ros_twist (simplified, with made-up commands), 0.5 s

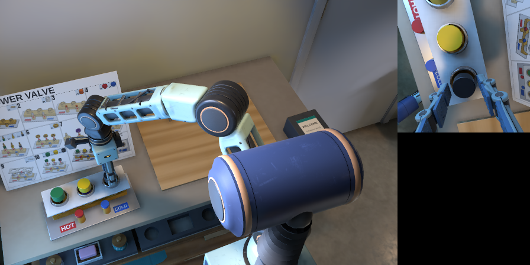R 435 334 119, 0 0 -100, 100 4 0, 49. Base. Camera -262 390 1193, 55 -27 -79, -39 -92 5

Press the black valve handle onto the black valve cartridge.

twist: {linear: {x: 0.000, y: 0.000, z: 0.074}, angular: {x: 0.00, y: 0.00, z: 0.00}}
gripper: {position: 0.048}
cmd_vel: {linear: {x: 0.000, y: 0.000}, angular: {z: 0.000}}
